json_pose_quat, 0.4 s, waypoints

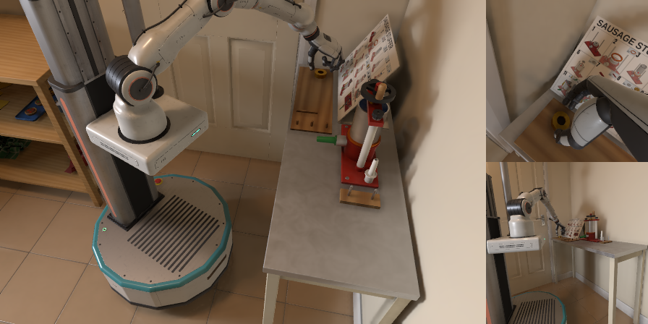R 343 794 795, -11 16 -98, 83 56 0, 64, tips 21 23 177, 34 109 178, 9 109 178, -14 57 94, -30 55 85. Base. Camera 827 -538 1594, -40 58 -71, 83 56 -1
{"arm": {"position": [0.343, 0.794, 0.795], "rotation": [0.083, -0.466, -0.880, -0.044], "gripper": 0.064, "thumb": [0.021, 0.023, 0.177], "index": [0.034, 0.109, 0.178], "middle": [0.009, 0.109, 0.178], "ring": [-0.014, 0.057, 0.094], "little": [-0.030, 0.055, 0.085]}, "base": [0.000, 0.000, 0.000]}

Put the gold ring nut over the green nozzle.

{"arm": {"position": [0.342, 0.794, 0.769], "rotation": [0.085, -0.465, -0.880, -0.046], "gripper": 0.065, "thumb": [0.022, 0.023, 0.176], "middle": [0.008, 0.108, 0.178], "ring": [-0.014, 0.057, 0.093]}, "base": [0.000, 0.000, -0.001]}
